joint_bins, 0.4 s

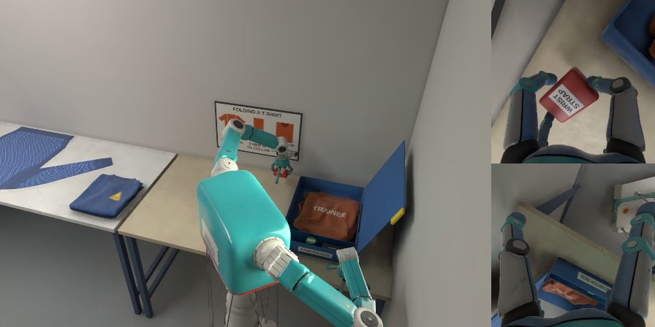R joints 40 69 -51 134 58 -73 -50, 378 -247 125, 31 19 -93, -53 85 -1, 126, tips 0 -84 117, 97 0 108, 0 91 112, -97 0 108. L joints 71 81 -94 83 -90 56 -28, 485 546 99, 15 13 -98, 68 -73 0, 74, tips 0 35 122, 40 0 123, 0 -52 124, -96 0 108. Torso joints 486. Base. Camera -416 -1060 1456, 32 75 -58, 92 -39 -1

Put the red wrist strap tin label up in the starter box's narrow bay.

128 128 128 128 128 128 128 255 128 128 128 128 128 128 128 128 128 128 128 128 133 137 128 154 118 132 148 120 128 128 128 128 128 128 128 128 128 128 128 128 128 128 128 128
